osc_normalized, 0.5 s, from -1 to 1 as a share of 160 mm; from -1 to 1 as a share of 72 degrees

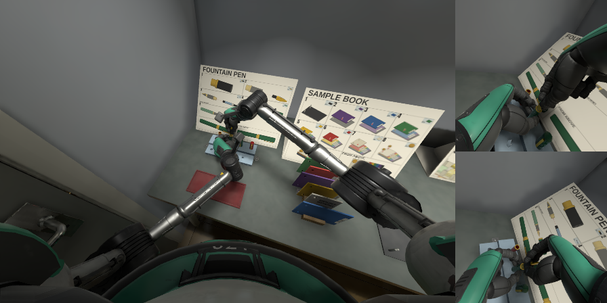R 558 -7 112, 1 -1 -100, 89 46 0, 2, tips 15 37 124, 24 55 125, 7 54 125, -10 41 58, -22 41 52. L 554 0 60, 77 -39 -50, -46 -89 0, 9, tips 15 -34 125, 23 -57 126, 6 -58 125, -10 -43 56, -22 -41 51. Base. Head 1 50. Camera 98 1 572, 60 1 -80, 2 -100 0

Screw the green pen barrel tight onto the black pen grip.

[-0.004, 0.000, -0.016, -0.011, -0.005, 0.021, 1.00, 0.007, -0.002, 0.000, 0.000, 0.000, 0.000, 0.000, 0.000, 0.000, -0.006, 0.004, -0.004, -0.002, 0.008, -0.007, 0.000, 0.000, 0.000, 0.000, 0.000, 0.000, 1.00, 0.000, 0.000, 0.000, 0.000, 0.000, 0.000, 0.000, 0.000, 0.000, 0.000, 0.000, 0.000, 0.000, 0.000, 0.000, 0.000, 0.000, 0.000, 0.000, 0.000]
